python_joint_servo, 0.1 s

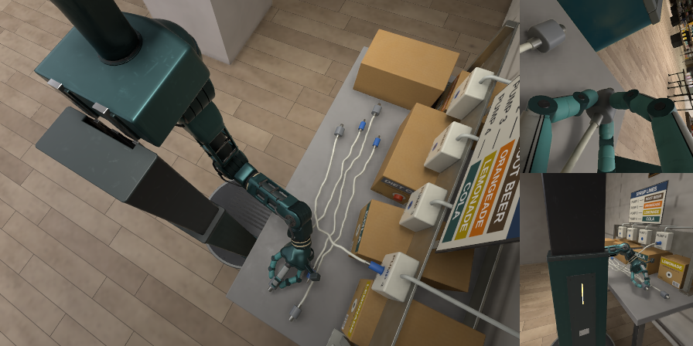R joints 101 1 98 -35 -62 136, -169 -327 70, -86 14 -48, -10 89 44, 23, tips 0 -20 152, 11 7 150, -23 13 151. Torso joints 716. Base. Camera -121 -365 1028, 23 26 -94, 50 -86 -11
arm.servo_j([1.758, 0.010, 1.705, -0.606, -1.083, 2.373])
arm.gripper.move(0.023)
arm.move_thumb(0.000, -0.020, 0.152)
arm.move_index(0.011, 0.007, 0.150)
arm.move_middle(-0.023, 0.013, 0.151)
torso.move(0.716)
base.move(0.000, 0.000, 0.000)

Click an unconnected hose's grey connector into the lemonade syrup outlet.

arm.servo_j([1.764, 0.001, 1.730, -0.565, -1.065, 2.246])
arm.gripper.move(0.007)
arm.move_thumb(0.000, 0.004, 0.139)
arm.move_index(-0.012, -0.005, 0.134)
arm.move_middle(0.006, -0.006, 0.132)
